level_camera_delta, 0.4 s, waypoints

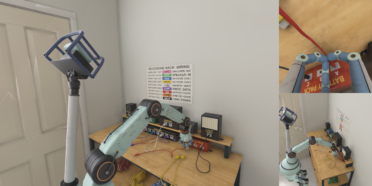R 347 606 1027, 19 96 22, 19 -26 95, 1, tips 0 -3 133, 11 7 133, -9 5 132. Base. Camera 628, -1 15 99, 100 5 0

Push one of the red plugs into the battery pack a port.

R501498502500500500499t500505497i494496496m504498497 B500500500
